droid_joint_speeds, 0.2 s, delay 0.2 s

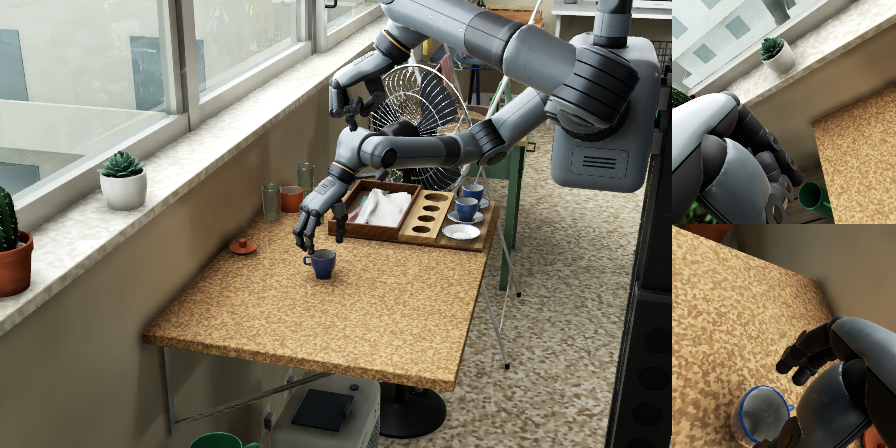R joints 41 12 -48 85 36 -64 5, 582 103 82, 0 0 -100, 60 80 -1, 65, tips 17 6 123, 27 87 125, 6 87 125, -13 40 67. L joints 106 116 -84 122 -90 76 -134, 459 314 409, 1 0 -100, -96 -27 -1, 0, tips 23 -44 81, 23 -47 124, 6 -44 75, -13 -40 67. Torso joints 791. Base. Camera 91 1618 794, 27 -88 -39, -96 -29 0

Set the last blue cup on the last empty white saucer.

[-0.01, -0.01, -0.02, -0.04, -0.01, 0.04, -0.01, 0.33, 0.000, 0.000, 0.000, 0.000, 0.000, 0.000, 0.000, 0.000, 0.000, 0.000, 0.000, 0.000, 0.00, 0.00, 0.00, 0.00, 0.00, 0.00, 0.00, 1.00, 0.000, 0.000, 0.000, 0.000, 0.000, 0.000, 0.000, 0.000, 0.000, 0.000, 0.000, 0.000, 0.000, 0.000, 0.000, 0.00]
